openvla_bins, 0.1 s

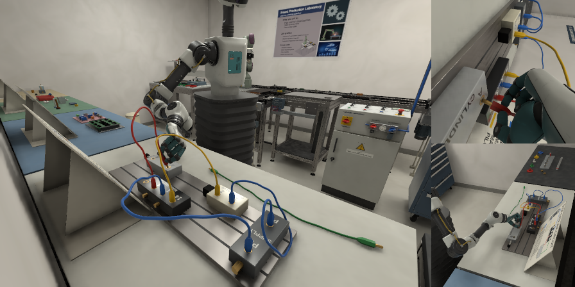R -177 60 663, -55 76 -36, 75 25 -62, 1, tips 17 35 106, 18 57 108, 7 46 63, -10 44 56, -22 42 51. Base. Camera 385, 0 -92 -38

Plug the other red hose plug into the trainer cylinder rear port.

128 128 128 128 128 128 1 128 128 128 128 128 128 128 128 128 128 128 128 128 128 128 128 128 128
